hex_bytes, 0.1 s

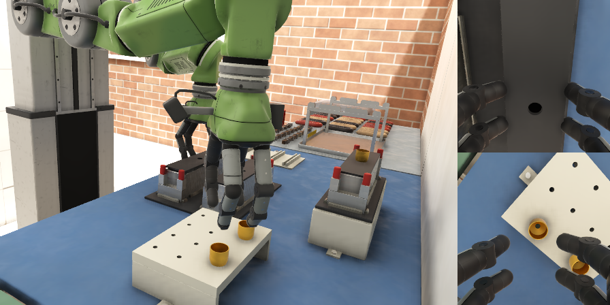R 20 185 406, 0 100 0, -27 0 96, 41, tips 18 -29 146, 18 29 146, -18 29 147, -18 -29 146. L -50 247 822, 0 100 0, -88 0 48, 50, tips 19 34 147, 18 -32 146, -18 -32 146, -18 34 146. Base. Camera 325, 2 27 96, 100 -8 0

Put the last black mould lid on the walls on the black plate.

800800800800800800ABC8008008008008008008008008008008008007FF7FF813800800800B8B800800800800800800800800800800800800800800800
